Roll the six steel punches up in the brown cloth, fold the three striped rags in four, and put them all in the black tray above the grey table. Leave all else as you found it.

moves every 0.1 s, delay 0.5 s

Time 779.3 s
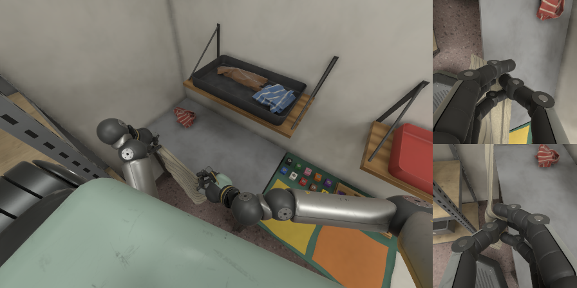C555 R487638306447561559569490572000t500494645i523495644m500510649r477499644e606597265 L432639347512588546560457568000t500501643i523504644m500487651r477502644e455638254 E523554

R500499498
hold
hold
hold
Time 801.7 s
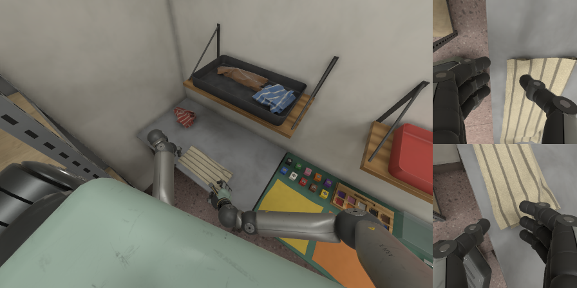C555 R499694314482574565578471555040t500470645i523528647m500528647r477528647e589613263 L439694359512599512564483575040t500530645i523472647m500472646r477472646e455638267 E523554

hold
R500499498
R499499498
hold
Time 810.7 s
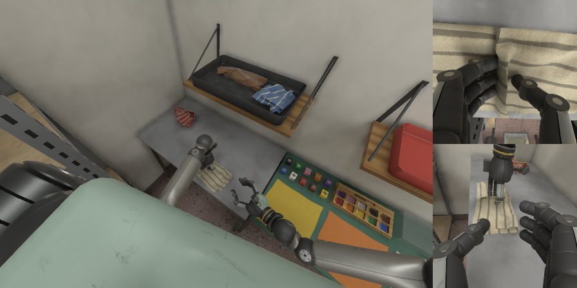C555 R523672310442530576572475565040t500470645i523528647m500528647r477528647e620604236 L484704353499600500578501437017t500518644i523482646m500483646r477482646e450638269 E523554

L500501499500500501500t500498500i500501500m500501500r500502500
Lt500495498i500503499m500503499r500503499
Lt500492497i500505499m500505499r500505499
L499501500501500500500
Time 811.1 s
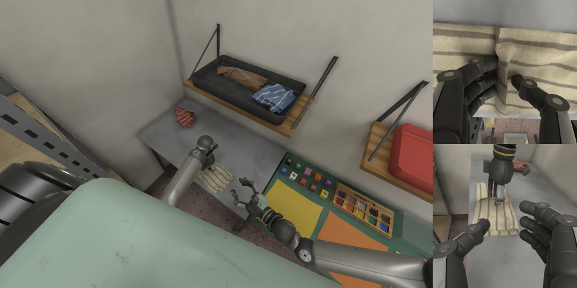C555 R523672310442530576572475565040t500470645i523528647m500528647r477528647e620604237 L485704352499600500578501437017t500518644i523482646m500483646r477482646e450638269 E523554

Lr500504499
L499500499501500501500t500496499i500503500m500503500
Lr500502500
Lr500502500
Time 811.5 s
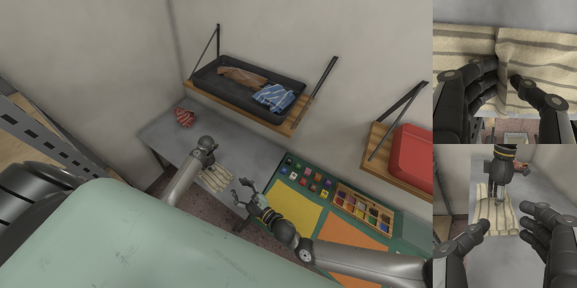C555 R523672310442530576572475565040t500470645i523528647m500528647r477528647e620604237 L486704352499600500578501437011t500514643i523484645m500485645r477485646e450638269 E523554

Lt500498500i500502500m500502500r500502500
Lt500498500r500502500
Lt500497500i500502500m500502500r500502500
L500500500501500501500m500503500
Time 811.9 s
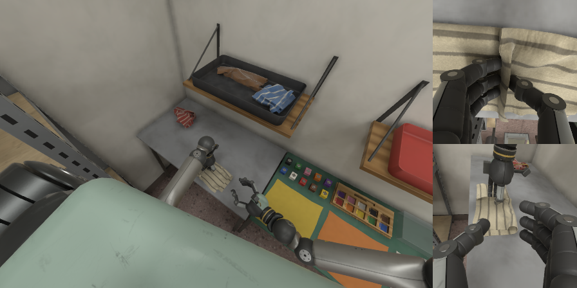C555 R523672310442530576572475565040t500470645i523528647m500528647r477528647e620604236 L485704352497600502577503437003t500509642i523488645m500489645r477488645e448638269 E523554

Lt500497499r500502499
L499500499500500500500t500497499i500502500r500503500
Lt500496499i500502500m500504499
Lr500502500
Li500502499r500502499
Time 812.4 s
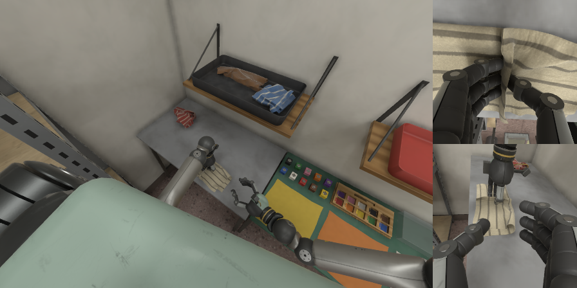C555 R523672310442530576572475565040t500470645i523528647m500528647r477528647e620604236 L485704352497600502577504437001t500508642i523490645m500489646r477490645e448638269 E523554

Lt500495498r500502499
Li500502499
Li500502500m500505499
hold
L500499500
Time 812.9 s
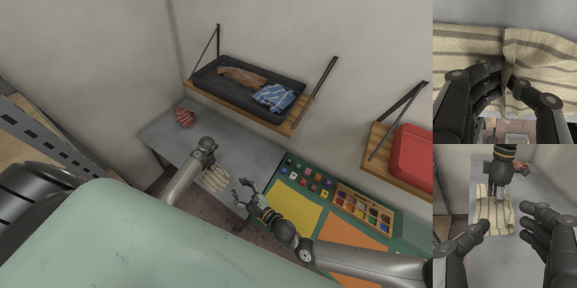C555 R523672310442530576572475565040t500470645i523528647m500528647r477528647e620604236 L485704352497600502578504437001t500508643i523491645m500489646r477492645e448638269 E523554

L500497500
L500496499
L499495499r500502499
L499495499
L499495499r500502500
L500493499
L500491500
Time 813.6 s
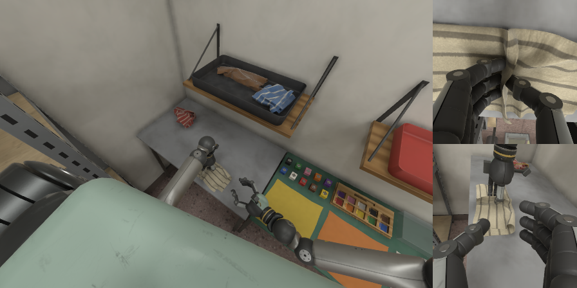C555 R523672310442530576572475565040t500470645i523528647m500528647r477528647e620604236 L485704352497600502577504437001t500508643i523493645m500490646r477492645e448638269 E523554

L500490500
L499491499
L499494499t500495498m500506498
hold
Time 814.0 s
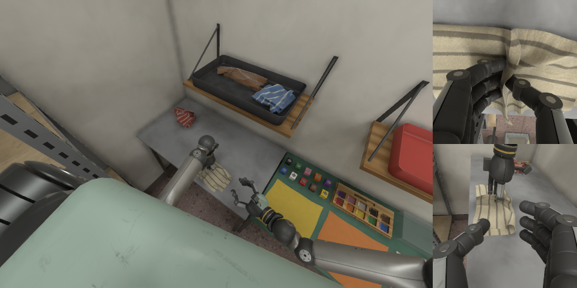C555 R523672310442530576572475565040t500470645i523528647m500528647r477528647e620604236 L485702351497600502577504437001t500508643i523493645m500489646r477493645e448638269 E523554

hold
hold
hold
L500494499
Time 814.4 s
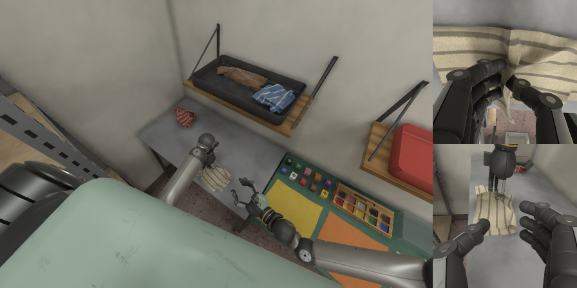C555 R523672310442530576572475565040t500470645i523528647m500528647r477528647e620604236 L485698351497600502577504437001t500508643i523493645m500489647r477494645e448638269 E523554

L501489498
L502486498
L502487498
L501487498
L501487498
L501487498e505499500
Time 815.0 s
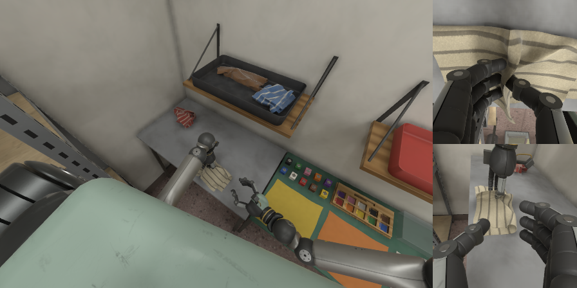C555 R523672310442530576572475565040t500470645i523528647m500528647r477528647e620604236 L486696351497600502577504437001t500508643i523493645m500489647r477494645e448638269 E523554

L501487498
L501487498
L501488498
L501492499
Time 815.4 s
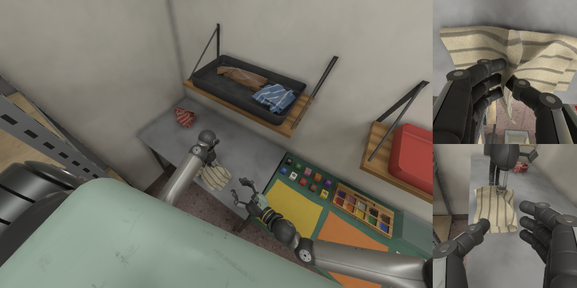C555 R523672310442530576572475565040t500470645i523528647m500528647r477528647e620604236 L486691351497600502577504437001t500508643i523493645m500489647r477494645e448638269 E523554

hold
hold
L499500499
L499499499
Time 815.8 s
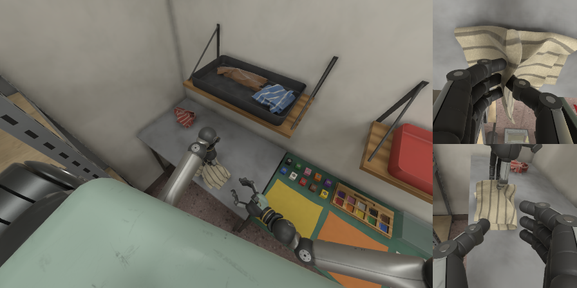C555 R523672310442530576572475565040t500470645i523528647m500528647r477528647e620604236 L487685350497600502577504437001t500508643i523493645m500489647r477494645e449638269 E523554

R499495499e500496501 L499495499e500496501
R499487499e500488501 L499487499e500488501
R500480500e500481500 L499480499e501481501
R500475500e501478500 L499475499e501478502
R499475499e501478500 L499475499e501479502
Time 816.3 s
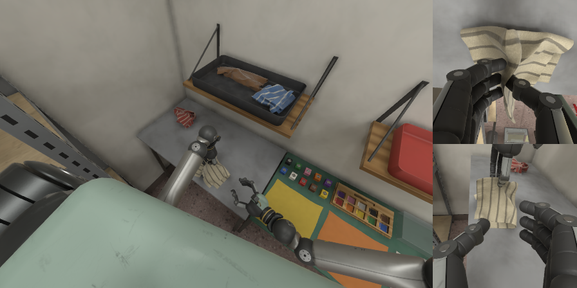C555 R523672310442530576572475565040t500470645i523528647m500528647r477528647e620604236 L487684350497600502577504437001t500508643i523493645m500489647r477494645e449638269 E523554

R499477499e501479500 L500477500e501479502
R500478499e500479500 L500478500e501479502
R500480499e499480501 L499480499e500479501
R499481500e498481501 L499481499e500479501
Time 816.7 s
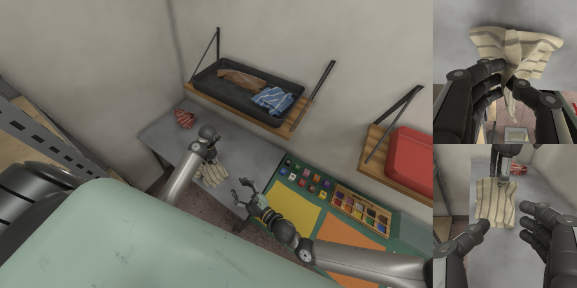C555 R523671310442530576572475565040t500470645i523528647m500528647r477528647e620602236 L487683350497600502578504437001t500508643i523493645m500489647r477494645e449637269 E523554

R499486499e497483502 L499486499e500480501
R499493499e497490502 L499493499e500488501
R499498499
hold
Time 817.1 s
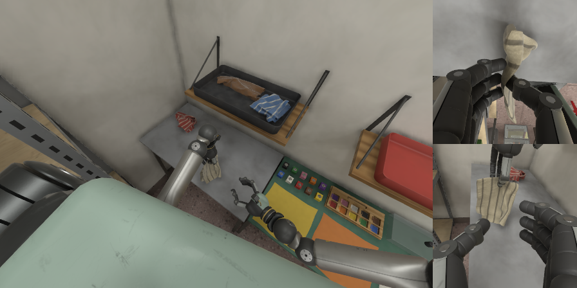C555 R523670310442530576572475565040t500470645i523528647m500528647r477528647e620602236 L487682350497600502577504437001t500508643i523493645m500489647r477494645e449637269 E523554

L500498500
hold
hold
hold
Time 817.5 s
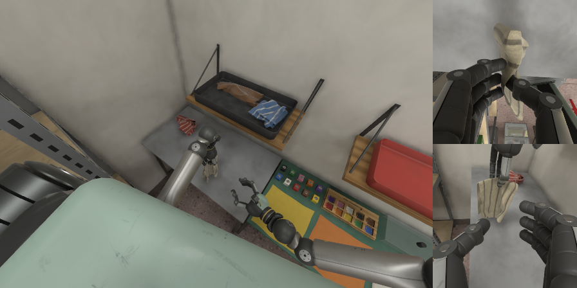C555 R523673310442530576572475565040t500470645i523528647m500528647r477528647e620604237 L487685350497600502577504437001t500508643i523493645m500489647r477494645e449638269 E523554

hold
hold
hold
hold
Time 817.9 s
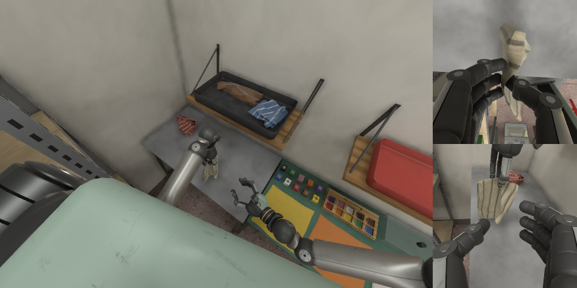C555 R523672310442530576572475565040t500470645i523528647m500528647r477528647e620604236 L487684350497600502577504437001t500508643i523493645m500489647r477494645e449638269 E523554

hold
hold
hold
hold
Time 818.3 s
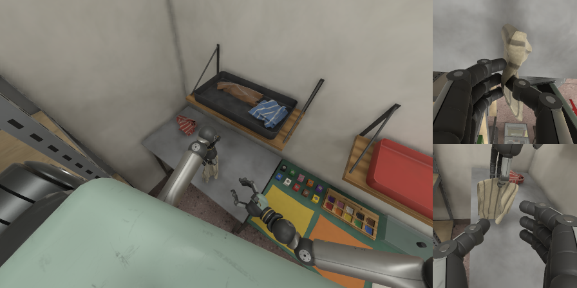C555 R523672310442530576572475565040t500470645i523528647m500528647r477528647e620604236 L487684350497600502577504437001t500508643i523493645m500489647r477494645e449638269 E523554

hold
hold
hold
hold
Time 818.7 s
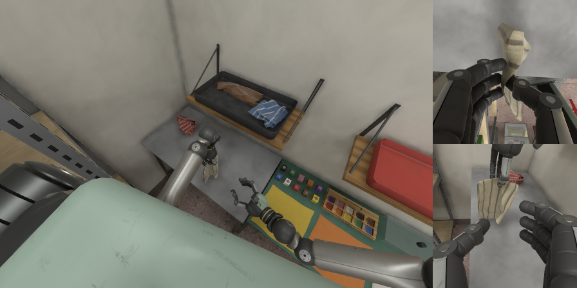C555 R523672310442530576572475565040t500470645i523528647m500528647r477528647e620604236 L487684350497600502577504437001t500508643i523493645m500489647r477494645e449638269 E523554

hold
hold
hold
hold
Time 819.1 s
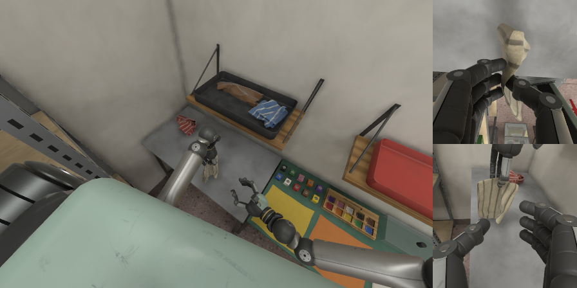C555 R523672310442530576572475565040t500470645i523528647m500528647r477528647e620604236 L487684350497600502577504437001t500508643i523493645m500489647r477494645e449638269 E523554

hold
hold
hold
hold
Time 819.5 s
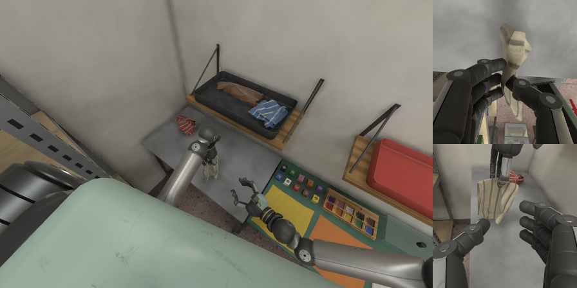C555 R523672310442530576572475565040t500470645i523528647m500528647r477528647e620604236 L487684350497600502577504437001t500508643i523493645m500489647r477494645e449638269 E523554

hold
hold
hold
hold
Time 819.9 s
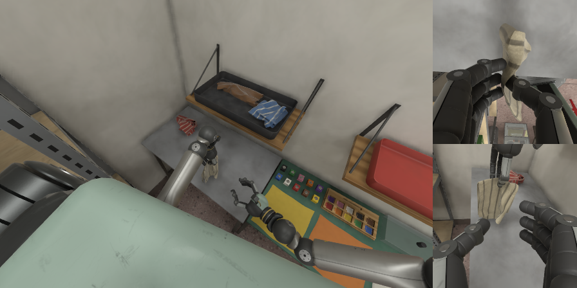C555 R523672310442530576572475565040t500470645i523528647m500528647r477528647e620604236 L487684350497600502577504437001t500508643i523493645m500489647r477494645e449638269 E523554

hold
L499496500500494499500
L499492501501488498500
L499491502501486498500
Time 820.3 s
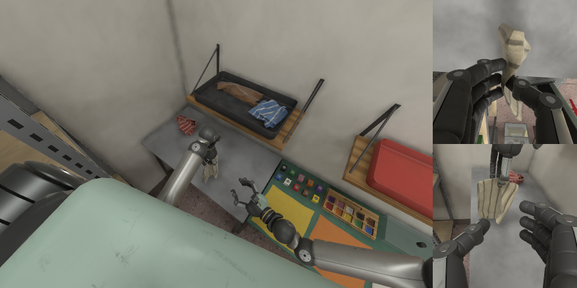C555 R523672310442530576572475565040t500470645i523528647m500528647r477528647e620604236 L487684350497600502577504437001t500508643i523493645m500489647r477494645e449638269 E523554

L498492502501486498500
L499491502501486498500
L499491501501486498500
L499492502501486498500
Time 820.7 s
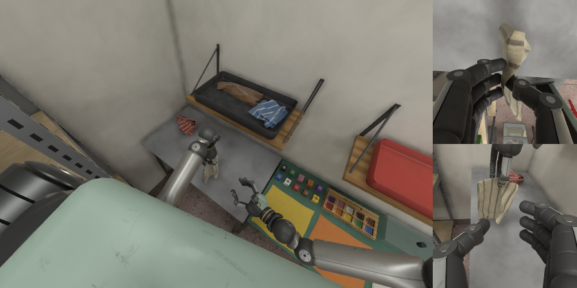C555 R523672310442530576572475565040t500470645i523528647m500528647r477528647e620604236 L487683350498600502581503442001t500508643i523493645m500489647r477494645e449638269 E523554

L499492502500486498500
L499491502501486498500
L499491502501487498500
L498492501501487498500
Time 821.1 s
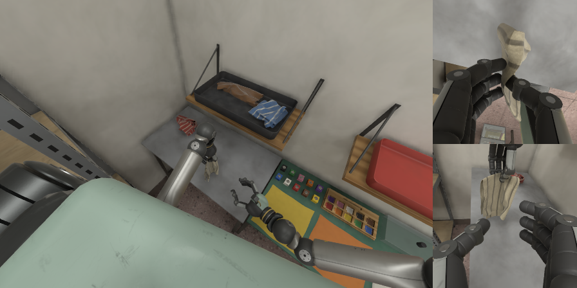C555 R523672310442530576572475565040t500470645i523528647m500528647r477528647e620604236 L487680352500600503592501461001t500508643i523493645m500489647r477494645e449638269 E523554

L498492501501486498500
L498492501500486498500
L499491502500486498500i500501499
L499488503502486497500
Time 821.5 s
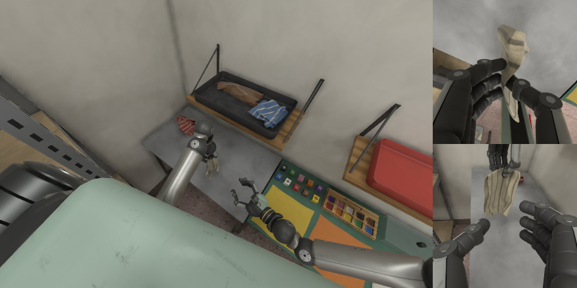C555 R523672310442530576572475565040t500470645i523528647m500528647r477528647e620604236 L487676353503600505598498482001t500508643i523493645m500489647r477494645e449638270 E523554

L498486503502487496500i500501500
L498485503502487495500
L498484504503487495500
L497483504503487495500
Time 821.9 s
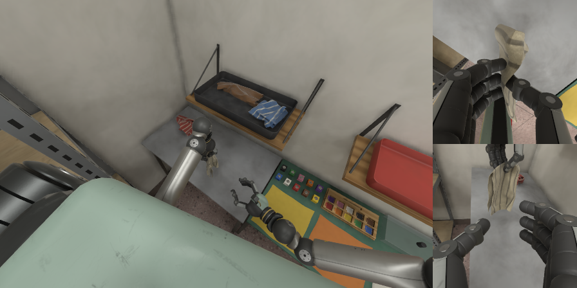C555 R523672310442530576572475565040t500470645i523528647m500528647r477528647e620604236 L487673354505600506600495502001t500508643i523493645m500489647r477494645e448638271 E523554

L497483504503487495500
L497483504503488495500t500495498
L497483504503487496500
L498483503502487496500e501500502
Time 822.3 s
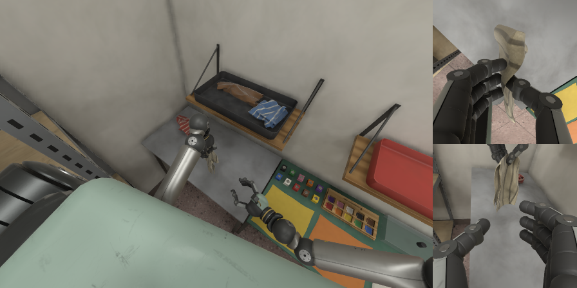C555 R523672310442530576572475565040t500470645i523528647m500528647r477528647e620604236 L486667356509599511597488522001t500508643i523493645m500489647r477494645e448638271 E523554

L498483503502487495500e502500501
L498483504503487495500
L497483504503487495500
L497483504503487495500
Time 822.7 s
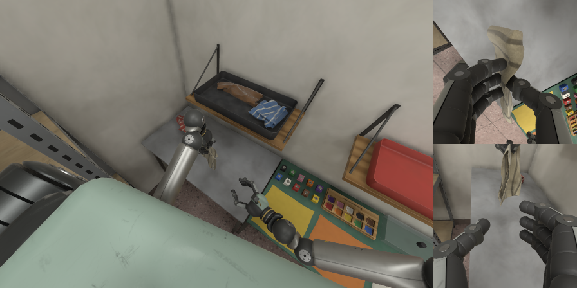C555 R523672310442530576572475565040t500470645i523528647m500528647r477528647e620604236 L485660358514597517589480540001t500508643i523493645m500489647r477494645e447638271 E523554

L497483504503488495500
L497481505503489495500
L497478506504489494500
L496472509505491493500
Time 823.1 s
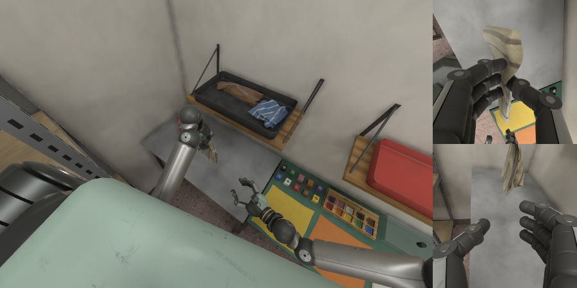C555 R523672310442530576572475565040t500470645i523528647m500528647r477528647e620604236 L484652360517596524578472556001t500508643i523493645m500489647r477494645e447638272 E523554

L494467512506494492500
L493465513507496492500
L494465513507496493500
L494464514507495493500i500501500
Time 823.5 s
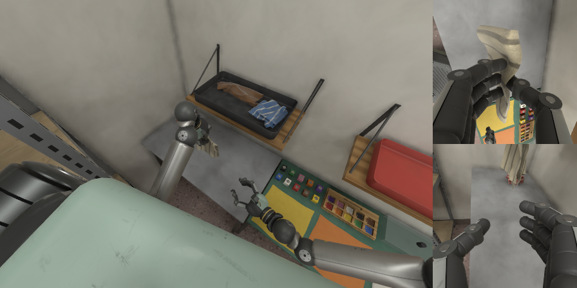C555 R523672310442530576572475565040t500470645i523528647m500528647r477528647e620604236 L484644363519593532564463568001t500508643i523493645m500489647r477494645e445637274 E523554

L494465514507495492500
L495468514507497493500
L495470515507498494500r500502499
L496474516506499495500
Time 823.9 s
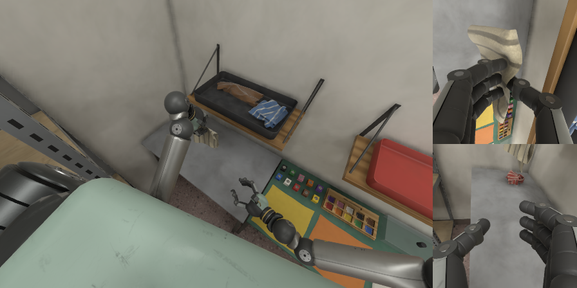C555 R523672310442530576572475565040t500470645i523528647m500528647r477528647e620604236 L481630368527587542552450569001t500508643i523493645m500489647r477494645e450636279 E523554

L497477517505500496500
L497478517504501496500
L497480515504501497500r500501500
L499488509503501498500
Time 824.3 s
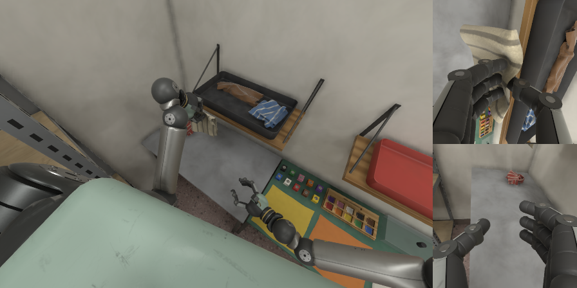C555 R523672310442530576572475565040t500470645i523528647m500528647r477528647e620604236 L479615375533578553542438566001t500508643i523494645m500489647r477494645e455633286 E523554

L499496502
hold
hold
hold
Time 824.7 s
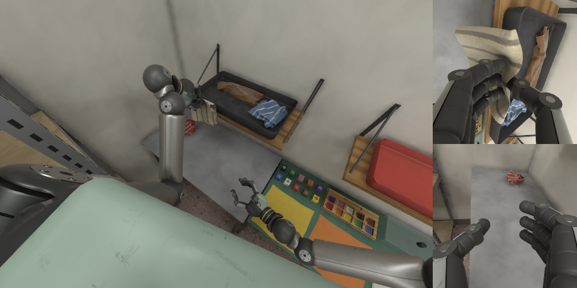C555 R523672310442530576572475565040t500470645i523528647m500528647r477528647e620604236 L478605383538572558538431561001t500508643i523494645m500489647r477494645e462629294 E523554

hold
hold
hold
hold
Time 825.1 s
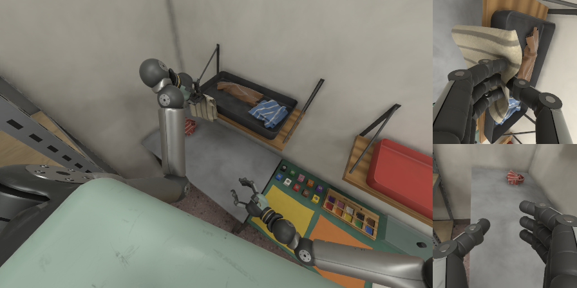C555 R523672310442530576572475565040t500470645i523528647m500528647r477528647e620604236 L478603385539571559538429560001t500508643i523494645m500489647r477494645e463628294 E523554

hold
hold
hold
hold
